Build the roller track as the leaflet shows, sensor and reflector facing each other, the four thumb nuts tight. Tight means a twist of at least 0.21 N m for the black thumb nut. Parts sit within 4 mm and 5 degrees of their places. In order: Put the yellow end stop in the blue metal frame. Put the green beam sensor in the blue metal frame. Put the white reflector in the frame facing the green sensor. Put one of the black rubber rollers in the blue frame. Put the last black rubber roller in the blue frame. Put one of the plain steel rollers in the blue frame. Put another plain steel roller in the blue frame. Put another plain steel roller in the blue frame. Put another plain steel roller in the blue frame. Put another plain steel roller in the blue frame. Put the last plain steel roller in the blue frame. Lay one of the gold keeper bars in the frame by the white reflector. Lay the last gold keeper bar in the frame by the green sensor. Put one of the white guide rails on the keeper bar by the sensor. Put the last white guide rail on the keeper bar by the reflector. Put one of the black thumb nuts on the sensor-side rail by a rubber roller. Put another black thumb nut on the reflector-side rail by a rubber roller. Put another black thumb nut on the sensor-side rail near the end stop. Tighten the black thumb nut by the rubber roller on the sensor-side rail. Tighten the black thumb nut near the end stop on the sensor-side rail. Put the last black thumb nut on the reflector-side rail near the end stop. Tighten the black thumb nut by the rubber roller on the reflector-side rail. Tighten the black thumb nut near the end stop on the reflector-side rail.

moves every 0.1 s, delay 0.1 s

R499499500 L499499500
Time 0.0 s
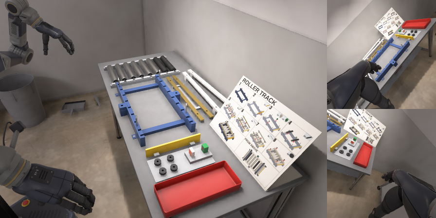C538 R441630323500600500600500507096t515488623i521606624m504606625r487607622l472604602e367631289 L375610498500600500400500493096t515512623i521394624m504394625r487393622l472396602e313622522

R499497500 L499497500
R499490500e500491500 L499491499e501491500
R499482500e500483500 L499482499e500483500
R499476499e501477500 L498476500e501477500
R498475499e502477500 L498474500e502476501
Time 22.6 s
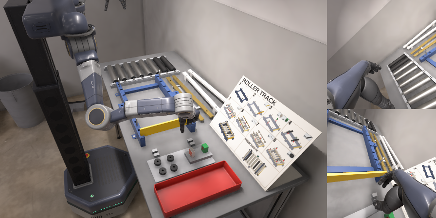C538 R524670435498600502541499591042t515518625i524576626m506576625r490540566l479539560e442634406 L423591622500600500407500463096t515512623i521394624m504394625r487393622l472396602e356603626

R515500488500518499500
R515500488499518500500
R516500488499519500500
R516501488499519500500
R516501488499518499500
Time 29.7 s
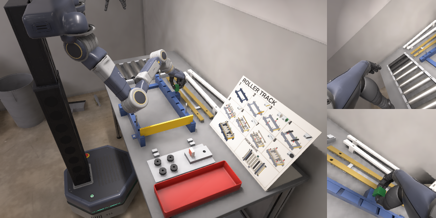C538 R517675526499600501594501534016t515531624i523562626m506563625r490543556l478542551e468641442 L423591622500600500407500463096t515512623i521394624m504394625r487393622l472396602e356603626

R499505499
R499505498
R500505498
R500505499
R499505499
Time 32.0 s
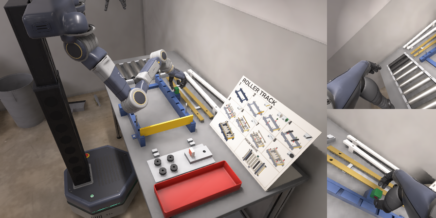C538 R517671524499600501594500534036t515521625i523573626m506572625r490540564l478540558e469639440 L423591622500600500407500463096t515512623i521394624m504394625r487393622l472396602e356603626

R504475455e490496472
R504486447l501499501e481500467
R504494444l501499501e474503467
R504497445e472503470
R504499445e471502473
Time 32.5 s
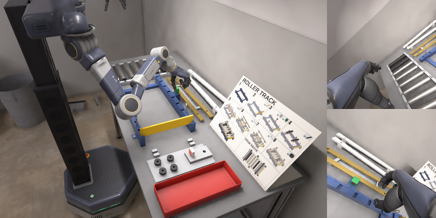C538 R520661502499600502594500534036t515521625i523573626m506572625r490540566l479539559e461639426 L423591622500600500407500463096t515512623i521394624m504394625r487393622l472396602e356603626

R504500445e471500475
R504500444
R505499444
R505499444
R505500445499500500500e478494484
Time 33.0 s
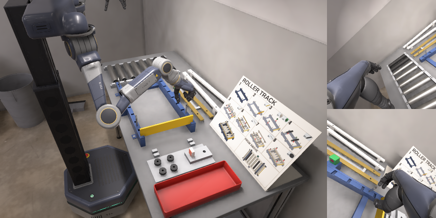C538 R523661472499600502594500534036t515521625i523573626m506572625r490540566l479539560e445640413 L423591622500600500407500463096t515512623i521394624m504394625r487393622l472396602e356603626

R504500445e480492484
R504500445e483493487
R504500445500499500500e485493489
R504502445e488493490
R504506446e490494492
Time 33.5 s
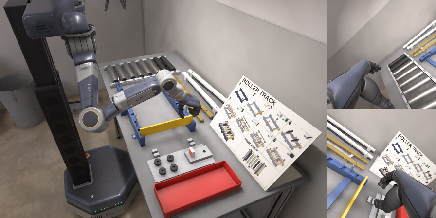C538 R527661442499600501594500534036t515521625i523573626m506572625r490540566l479539560e435636406 L423591622500600500407500463096t515512623i521394624m504394625r487393622l472396602e356603626

R504511449e492495494
R503518456499500499500e494498497
R502523465
R501526480
R500525491
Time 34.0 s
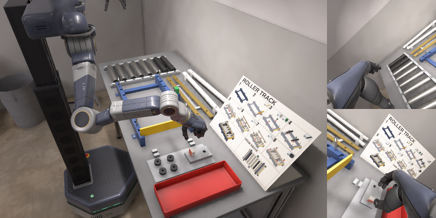C538 R529669417500600500594500535036t515521625i523573626m506572625r490540566l479539560e431635403 L423591622500600500407500463096t515512623i521394624m504394625r487393622l472396602e356603626

R499517498
hold
hold
hold
hold
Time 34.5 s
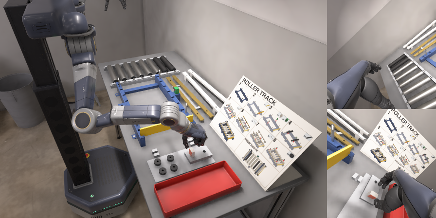C538 R530677415500600500594500535036t515521625i523573626m506572625r490540566l479539560e430637405 L423591622500600500407500463096t515512623i521394624m504394625r487393622l472396602e356603626

R499505500500499500500t500505500i501494500m500496500
R498512501500498500500t500506500i501493500m500495500
R498515502t500506500i500493500m500495500
R499515501t500505500i500493500m500495500
R499514500t500505500i500493500m500495500
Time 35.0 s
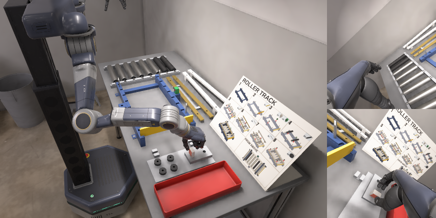C538 R529682415500600500593500536024t515527625i524565626m506567625r490540566l479539560e430638406 L423591622500600500407500463096t515512623i521394624m504394625r487393622l472396602e356603626

R499513500t500505500i500493500m500495500
R499511499t500505500i500492499m500495500e499501501
R499508499t500506500i500492499m500495500
R499504499t500501500i500498500m500494500
Rt501507498i499496499m500498499
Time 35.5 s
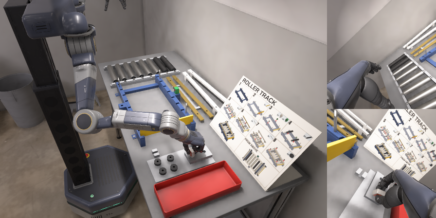C538 R529688415500600500593500536011t515532626i525556626m507559626r490540566l479539560e429640408 L423591622500600500407500463096t515512623i521394624m504394625r487393622l472396602e356603626

Rt502516495i498493497m499495497r500500498l500500498
Rt503523491i497489495m499492495r500500497
Rt503523491i497488495m499491495r500500497l501500497
Rr500500497
Ri497487495r500500497l501501497
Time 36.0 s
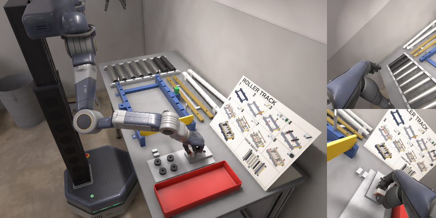C538 R529688415500600500593500536009t515534624i524556626m506559625r490540563l479539557e429640408 L423591622500600500407500463096t515512623i521394624m504394625r487393622l472396602e356603626

Rr500500497 Lr500502500
Li501500500m501500500r500520501l501508504
Rt503521492r500500497l500500498 Li502500500r501551487l503537506
Li502500500m502500500r502561457l507561486
Lr502540448l506551460
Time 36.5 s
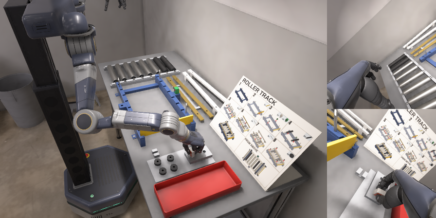C538 R529688415500600500593500536009t515534624i524556626m506559625r491540558l479540553e429640408 L423591622500600500407500463096t515512623i523395624m505394625r489448605l475438606e356603626

Rm500491496r499501498l500501499 Lr502513465l504524457
Lr501501488l500503472
Ll500500492
R499497500r500502499l500501499 L499500500t500496501i500507501m500504500r500499496l500500496
R499484500 L502503500t500488501i500515501m500512500e499498499
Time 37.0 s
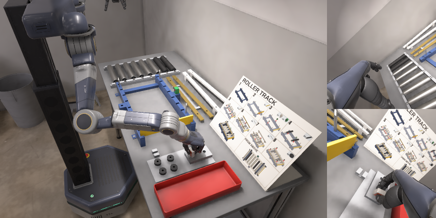C538 R529688415500600500593500536009t515534624i524556626m507559625r490541557l478541552e429640408 L423591622500600500407500463096t515512623i523395624m506394625r490460570l479462562e356603626

R498469500500499499500 L506506501i501514500m500512500e497499499
R496457503500495499500 L509508501500500501500t500487500i501511500m500512500e494496499
R492452507501492500500 L510509501t500493500i500505500m500510500e490492498
R487456512500487500500 L512511502t500494500i500503500m500505500e491493498
R483464515500483500500 L514513502499500500500m501500500e494495499
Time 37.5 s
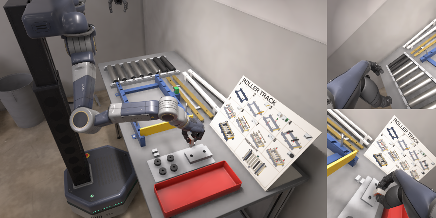C538 R527669417501600500590499544009t515534624i524556626m507559625r490542556l478542551e429635403 L428595622498600500407498463067t515495624i524413625m506412625r490460566l479461560e354601626

R481473517500481501500 L515514502499500501500t500491500i500505500m500502500r500500499l500499499e496493500
R481481517500481501500 L515514503t500498500i500501500r500501500e501495500
R481488517501481500500 L516514503500500501500t500493500i500503500m500505500r500500499
R482491517501481500500 L516514502t500502500i500498500m500501500r500500501l501500501
R482494517501481501500 L516515502
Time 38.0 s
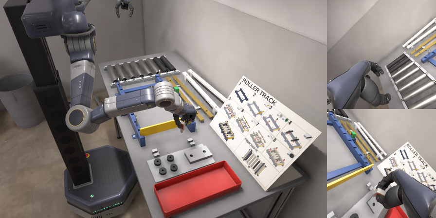C538 R516657427500600500566500575009t515534624i524556626m507559625r490542556l478542551e429630400 L437604624496600498407496464056t515488624i524417625m506416625r490460566l479461559e355600626

R481495517500481500500 L516514502500500501500
R481497517500481500500 L516514502t500502500
R481498517500481500500e502497497 L516514502r500500499
R481499517501481501500 L515514503499500501500
R481499516501481501500 L515514503
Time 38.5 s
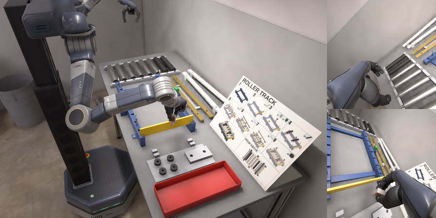C538 R506655436500600500535500594009t515534624i524556626m507559625r490542556l478542551e429629399 L447612626494600497407493464061t515491624i524415625m506415625r490460566l479461560e361603628

R481499517500481500500 L516514502
R481500517500482500500 L516514502500500501500e511501502
R481500517500481500500 L516514502
R481500516500481500500 L516514502500500501500
R481499517500481501500i497486494r500501500 L516514503
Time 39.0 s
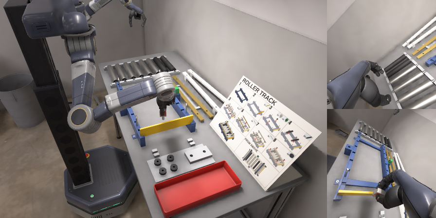C538 R496655445500600500500500600009t515534624i524556626m507559625r490542556l478542551e431630399 L456620627492600497407491464061t515492624i524415625m506415625r490460566l479461560e368604629

R481499517500482501500e507497499 L516514502e515509500
R481500517501482500500e507497499 L516514502500500501500e516510499
R481500516501481500500 L515514502e514505500
R482499516500481500500e510495499 L515514502500499501500e513504500
R481499517500481500500e511487494 L516514502e514504499
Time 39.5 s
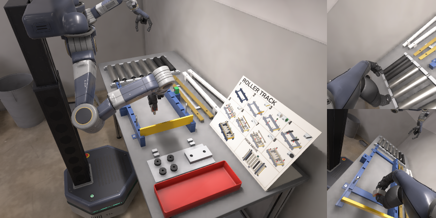C538 R486655455500600500465500594008t515534624i525556626m507559625r490543556l478542551e434628399 L465628629490599496408489463061t515492624i524415625m506415625r490460566l479461560e375608629

R481499517500481500500e512483492 L516514503499500501500
R481500517500482500500e514482493 L516514503
R481500516500482501500e516482495 L516514502500500501500
R481499516501481501500e518481496 L516514502
R481499517501481500500e519486500 L516514502
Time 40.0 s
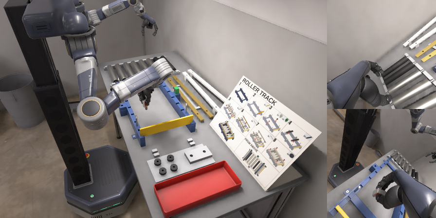C538 R476655464499600500434500575008t515534624i525556626m507559625r490543556l478542551e442618396 L474636631487599495408486464061t515492624i524415625m506415625r490460566l479461560e383609629

R481500517500481500500e520495505 L516514502500500501500
R481500517500482500500t504522492e521494506 L515514502
R481500516500482500500e524486505 L516514502500500501500
R481499516500481500500e526487507 L516514502
R482499517501481500500e526495512 L516513502500500500500
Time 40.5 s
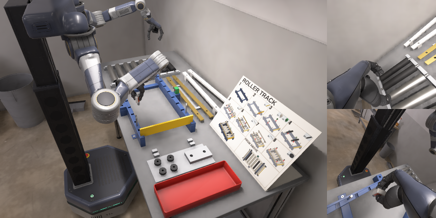C538 R467655472500600499414500551009t515534624i525556626m507559625r490543556l478542551e451614398 L483644632485599494408484464061t515492624i524415625m506415625r490460566l479461560e390610628

R481499517501481500500e525500516 L516514502499500501500
R481500516500482500500e525501518 L516514502
R481500516500482500500e526501521 L515514502
R481500517500481501500e528501524 L515513502500500501500
R481500517501481501500 L514512502
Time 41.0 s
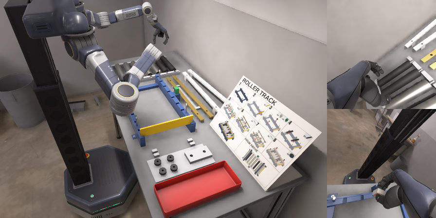C538 R457655481500600499402500518009t515534624i525556626m507559625r490543556l478542551e465613406 L492652634484598493408482464061t515492624i524415625m506415625r490460566l479461560e398611626

R481501517501482500500e528494527 L514512502
R481503516500482500500e530488530 L513512502500500500500
R481506516500481500500e528492534 L512510502
R482511516501482500500 L511509501500500501500
R483515514501484500500 L510508501
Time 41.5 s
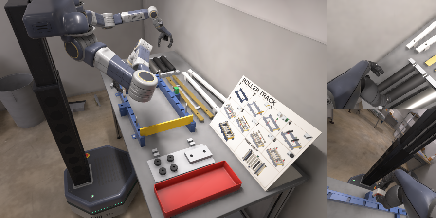C538 R446659491500600500402500479009t515534624i525556626m507559625r490543556l478542551e482611426 L500659635481598493409480464061t515492624i524415625m506415625r490460566l479461560e408611623

R486521511500487500500t505522492i496486494m499492496 L509507501
R489526508500490500500 L508507500500500500500
R493526505501494500500 L508507500
R497522502 L507506500
R499512499 L504503499
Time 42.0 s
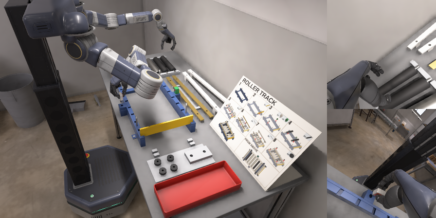C538 R441671496500600500407500463009t515534624i524556626m506559625r490543556l478542551e483617436 L505663636481598492409479464061t515492624i524415625m506415625r490460566l479461560e413611620

R499504499500500500500
hold
hold
R500499499
Re502496501
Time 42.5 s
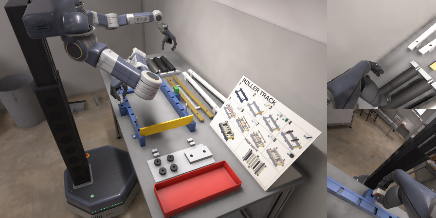C538 R441672496500600500407499463009t515534624i524556626m506559625r490543556l478542551e483618436 L505663636481598492409480464061t515492624i524415625m506415625r490460566l479461560e413611620

hold
L498498498
hold
hold
hold
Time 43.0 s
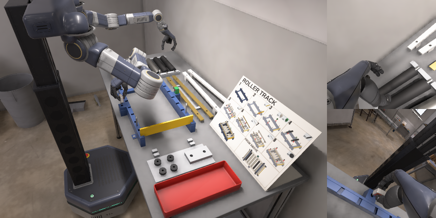C538 R441672495500600500407500463009t515534624i524556626m506559625r490543556l478542551e484617436 L505663636481598493409480464061t515492624i524415625m506415625r490460566l479461560e413611620

hold
R499500499499502499500
R498500499499503499500
R498499499499504499500
R499499499499504499500
R499500499499504499500
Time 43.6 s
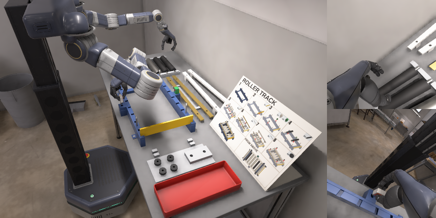C538 R441672495501600498405500468009t515534624i524556626m506559625r490543556l478542551e483617436 L505663636481598492409480464061t515492624i524415625m506415625r490460566l479461560e413611620

R499501499499504499500
R498502499499504498500
R498503499499503499500
R499504499
R500504499
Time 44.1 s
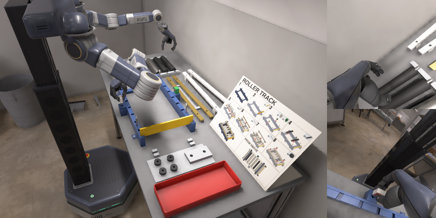C538 R441674495502600496403501474009t515534624i524556626m506559625r490543556l478542551e483618435 L505663636481598492409480464061t515492624i524415625m506415625r490460566l479461560e413611620

R499505499
R499505499500500499500
R499505499t504522492m500493497
R499505499
R499505499
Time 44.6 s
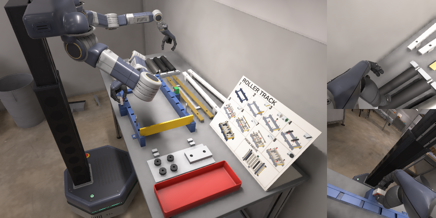C538 R441677495503600496403502474009t515534624i524556626m507559625r490543556l478542551e482619435 L505663636481598492409480464061t515492624i524415625m506415625r490460566l479461560e413611620

R499505499
R499505499
R499505499
R499503499
hold
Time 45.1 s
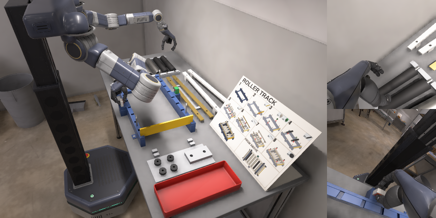C538 R441679495503600496403502474009t515534624i524556626m507559625r490543556l478542551e482620435 L505663636481598492409480464061t515492624i524415625m506415625r490460566l479461560e413611620

hold
Rt502511497i498492497m500496499
R499499500t500501500i500499500m500499500
Rt500499500i500502500m500501500
Rt500498500i500503500m500503500
Rt500497499i500504499m500504499
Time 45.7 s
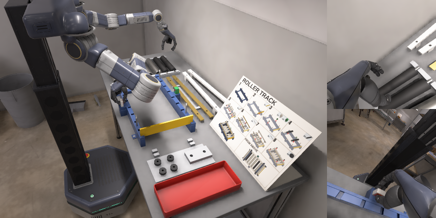C538 R441679495503600496403502474013t515531625i524558626m507561625r490543556l478542551e482620435 L505663636481598492409480464061t515492624i524415625m506415625r490460566l479461560e413611620

Rt500493500i500510500m500508500r500499502l500499501
Rt500492500i500510500r500500504l500499503
Rt500496500r500498505l500499503
Rr500499503l501499506
R500494499m499501500r500500502 L500504500
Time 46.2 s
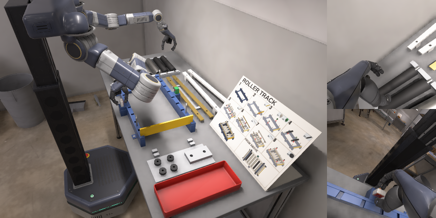C538 R441679495503600496403502474029t515524624i524569626m507568625r490542561l478540554e482620435 L505663636481598492409480464061t515492624i524415625m506415625r490460566l479461560e413611620

R500481498r500500502l501499504 L503515501
R501470495e505486496 L505525501
R502465491r500500502e505482491 L505530501
R504466487r500500502 L503531500
R505472484 L500528499
